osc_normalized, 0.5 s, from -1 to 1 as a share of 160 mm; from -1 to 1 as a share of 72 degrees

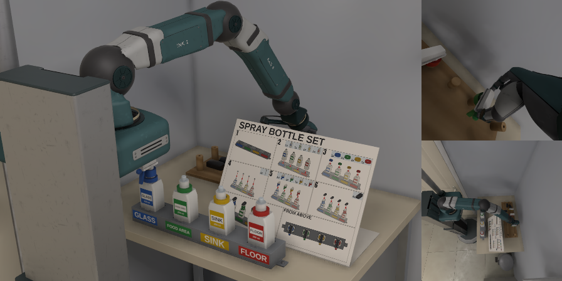R 741 -121 105, 0 -14 -99, 100 0 0, 33, tips 15 12 125, 15 77 126, 6 44 66. Base. Camera -859 -944 889, 74 55 -38, 58 -81 -4

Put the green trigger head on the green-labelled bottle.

[-0.223, 0.218, 0.731, -0.025, -0.017, 0.061, 0.62, 0.000, 0.000, 0.000, 0.000, 0.000, 0.000, 0.000, 0.007, -0.017, 0.000, 0.000, 0.000]
